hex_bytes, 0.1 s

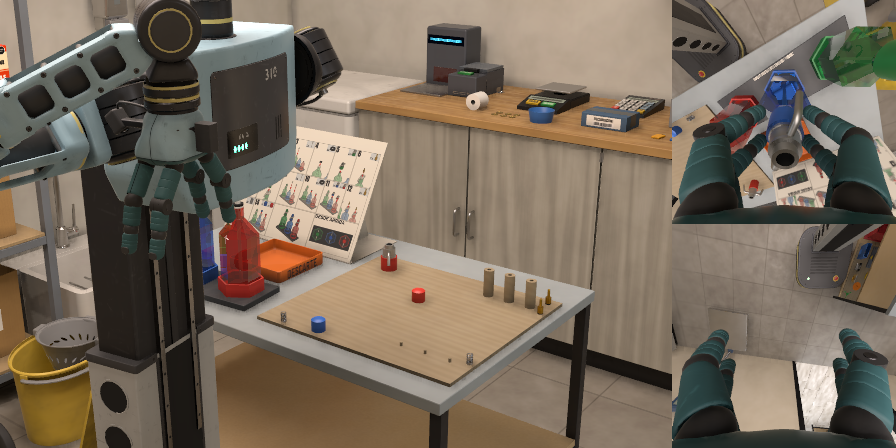R -177 354 1007, 0 100 0, 48 0 88, 112, tips 19 -66 131, 19 66 131, -19 66 131, -19 -66 131. L -323 618 1991, 0 100 0, -41 0 91, 38, tips 19 27 131, 19 -27 131, -19 -27 131, -19 27 131. Base. Camera 839, 0 33 94, 100 1 0

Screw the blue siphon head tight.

8008008008008008000008008008008008008008008008008008008007FE803788800800800ADB800800800800800800800800800800800800800800800
